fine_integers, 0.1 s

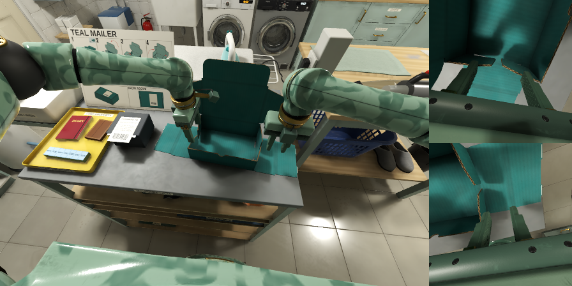R 450 -145 104, 1 1 -100, -8 -100 -1, 32. L 510 120 79, 1 -12 -99, -99 10 -2, 73. Base. Head 6 53. Camera 130 8 526, 60 7 -80, 11 -99 0
44963,-14483,10366,-31318,1318,-134,3171,50978,12034,7914,20503,-22793,1482,7265,0,0,0,1119,9300

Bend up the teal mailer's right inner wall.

46327,-20874,8720,-31322,1400,-33,2622,51061,12128,6878,20481,-22725,1255,7319,-3,4,2,1118,9298
